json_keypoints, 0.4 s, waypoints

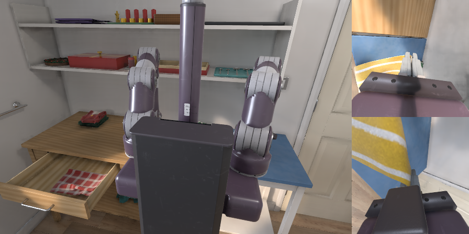R 486 -282 981, 73 -15 -66, 68 7 73, 6. L 484 271 994, 73 14 -67, 69 -6 73, 6. Base. Camera -510 -70 1537, 88 20 -42, 23 -97 1
{"right": {"points": [397.7, -262.9, 1061.1, 476.7, -282.4, 971.8, 494.4, -280.6, 990.9]}, "left": {"points": [397.4, 254.3, 1075.2, 493.6, 270.5, 1004.0, 475.4, 272.1, 984.8]}, "base": [0.0, 0.0, 0.000]}

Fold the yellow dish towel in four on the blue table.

{"right": {"points": [397.4, -262.9, 1061.1, 478.5, -282.2, 974.2, 492.0, -280.9, 988.8]}, "left": {"points": [397.2, 254.3, 1075.4, 493.5, 270.5, 1004.3, 475.1, 272.1, 984.9]}, "base": [-0.1, -0.1, 0.000]}
